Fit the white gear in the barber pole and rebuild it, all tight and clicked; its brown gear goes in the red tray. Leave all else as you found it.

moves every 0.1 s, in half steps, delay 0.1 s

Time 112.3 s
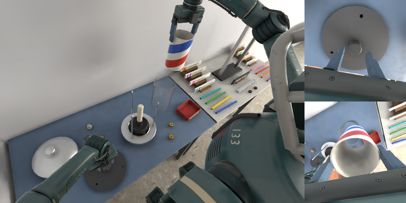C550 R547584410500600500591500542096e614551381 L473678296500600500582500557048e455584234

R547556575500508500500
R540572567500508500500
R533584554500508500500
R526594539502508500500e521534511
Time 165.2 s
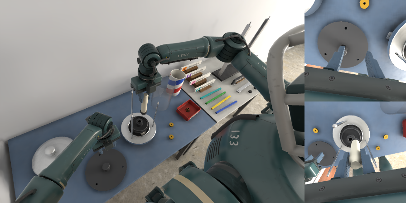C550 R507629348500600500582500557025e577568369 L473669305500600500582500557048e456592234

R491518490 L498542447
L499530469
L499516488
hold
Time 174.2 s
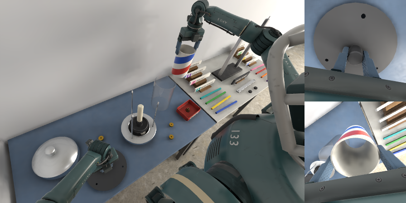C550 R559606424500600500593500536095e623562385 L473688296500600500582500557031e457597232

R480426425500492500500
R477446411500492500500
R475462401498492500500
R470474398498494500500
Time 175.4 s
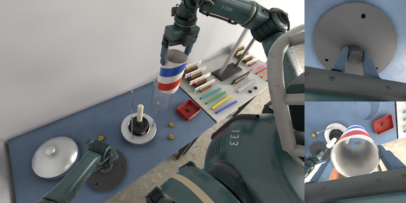C550 R529585365500600500586500551095e601545375 L473688296500600500582500557031e457597232

R414486432500492500500
R415494434500494502500e415490444
R419504437500494502500e423498444
R440526453500494502500e444510462
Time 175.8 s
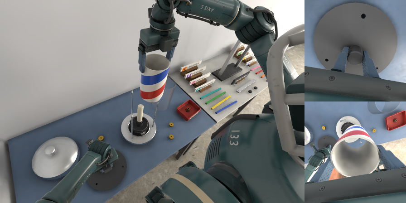C550 R510583350500600500584500555095e582544363 L473688296500600500582500557031e457597232

R463552474500494500500
R486578491
R496598499
R500608502
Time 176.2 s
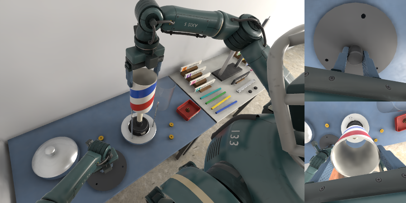C550 R505600346500600501582500557095e578551363 L473688296500600500582500557031e457597232

R500608502
R500608502
R500602502
R500582500e496534507
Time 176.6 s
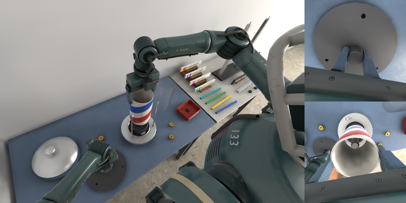C550 R505624346500600500582500557095e577562367 L473688296500600500582500557031e457597232

R500558500e497520503
R500530500
hold
hold
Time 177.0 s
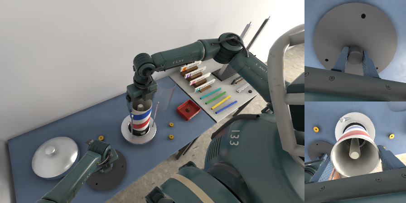C550 R505632346500600500582500557095e576565368 L473688296500600500582500557031e457597232

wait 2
R500504498
R497510497
R497514497
R500512500
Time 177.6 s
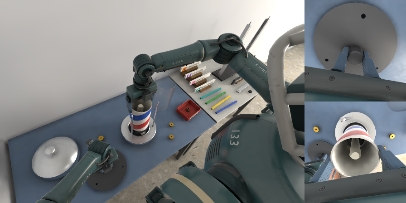C550 R505633346500600500582500557095e576566367 L473688296500600500582500557031e457597232

R500512502
R500510500
R500506500
hold
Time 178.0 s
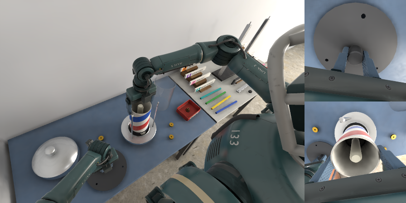C550 R505636346500600500582500557095e575567368 L473688296500600500582500557031e457597232

hold
hold
R500502500500500500514
hold
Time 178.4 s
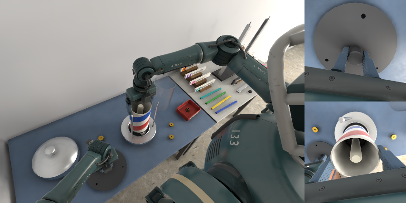C550 R505636346500600500582500557096e576567368 L473688296500600500582500557031e457597232

hold
hold
R500494500
R500474500
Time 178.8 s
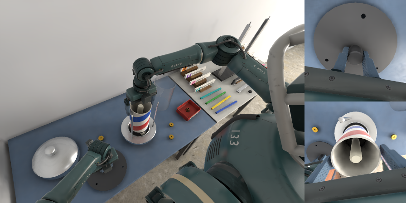C550 R505636346500600500582500557109e576567368 L473688296500600500582500557031e457597232

R500450500
R502434500
R503432503500500500478
R514450523
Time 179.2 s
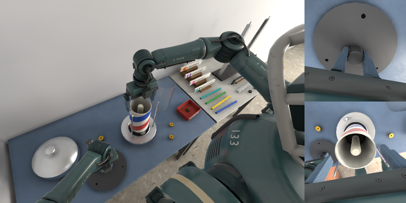C550 R505624346500600500582500557109e577561367 L473688296500600500582500557031e457597232

R527474547
R540496567
R547510579
R549520585
